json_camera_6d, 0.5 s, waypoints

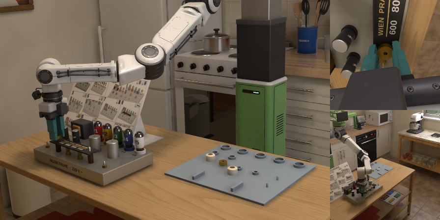R -369 85 1607, 5 96 27, -46 27 -85, 26. Base. Camera 608, -5 -96 -27
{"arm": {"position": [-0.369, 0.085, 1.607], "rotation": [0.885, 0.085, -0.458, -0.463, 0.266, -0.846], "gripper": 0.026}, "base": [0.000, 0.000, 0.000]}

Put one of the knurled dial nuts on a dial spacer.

{"arm": {"position": [-0.370, 0.087, 1.607], "rotation": [-0.024, 0.277, -0.961, -0.998, 0.042, 0.037], "gripper": 0.020}, "base": [0.000, 0.000, 0.000]}
